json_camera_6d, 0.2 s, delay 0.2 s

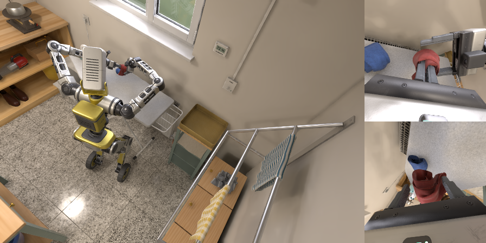R -488 -460 1680, -64 6 77, -6 99 -12, 83. L -515 -466 1669, 77 13 63, 56 34 -76, 4. Base. Camera 2195, 18 -57 -80
{"right": {"position": [-0.488, -0.460, 1.680], "rotation": [0.769, 0.129, 0.627, -0.064, 0.990, -0.125], "gripper": 0.083}, "left": {"position": [-0.515, -0.466, 1.669], "rotation": [0.315, -0.930, -0.192, 0.558, 0.344, -0.755], "gripper": 0.004}, "base": [0.000, 0.000, 0.000]}

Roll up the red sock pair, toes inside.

{"right": {"position": [-0.504, -0.460, 1.701], "rotation": [0.769, 0.129, 0.626, -0.066, 0.990, -0.124], "gripper": 0.083}, "left": {"position": [-0.515, -0.466, 1.669], "rotation": [0.314, -0.930, -0.190, 0.558, 0.343, -0.756], "gripper": 0.000}, "base": [0.000, 0.000, 0.000]}
